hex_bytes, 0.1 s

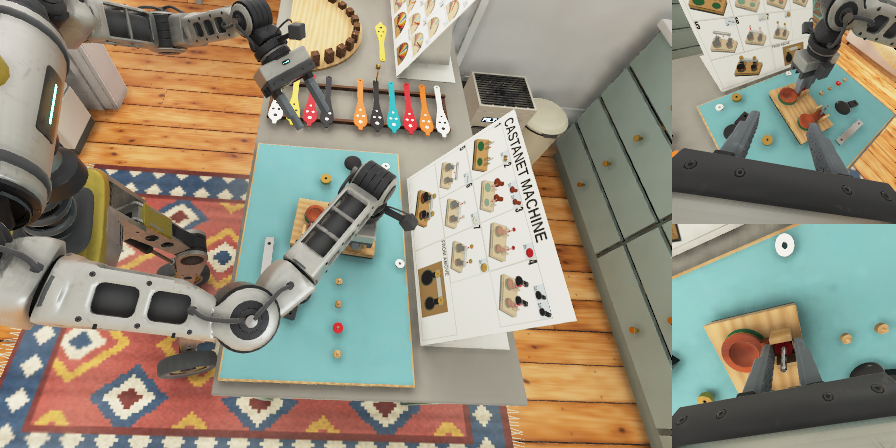R 102 683 334, 0 100 0, -13 0 -99, 26. L -7 532 536, 57 57 -59, -72 0 -69, 61. Base. Camera 745, 7 88 47, 100 -8 0

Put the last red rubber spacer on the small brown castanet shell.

7FF7FE7CD800800800B1080080080080080080072D800800800
